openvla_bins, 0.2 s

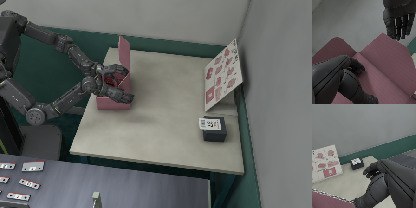R -147 -55 1489, 55 1 83, 74 46 -49, 62, tips 13 3 105, 17 78 105, 3 78 105, -10 78 102, -23 76 91. L -181 -141 1594, 77 47 44, -62 38 68, 63, tips 13 -1 105, 17 -77 105, 4 -77 105, -10 -77 102, -23 -79 90. Base. Camera 2045, 6 -70 -71

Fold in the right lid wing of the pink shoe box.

123 120 135 129 108 108 207 127 127 128 128 128 128 128 128 128 128 128 128 128 128 128 128 128 128 128 128 128 201 128 128 128 128 128 128 128 128 128 127 127 127 128 128 128 128 128 128
